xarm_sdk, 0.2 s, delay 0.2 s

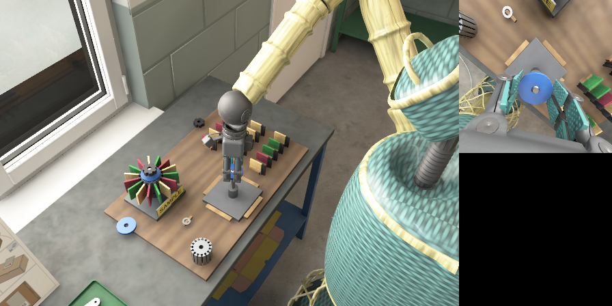R 511 40 149, 1 1 -100, 50 -87 0, 55. Camera 59 681 1046, 40 -56 -73, -81 -59 0
arm.set_servo_cartesian([511.3, 40.0, 149.3, -179.9, -0.8, 29.7])
arm.set_gripper_position(416)

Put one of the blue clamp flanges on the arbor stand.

arm.set_servo_cartesian([511.4, 40.0, 102.4, -179.9, -0.7, 29.7])
arm.set_gripper_position(386)
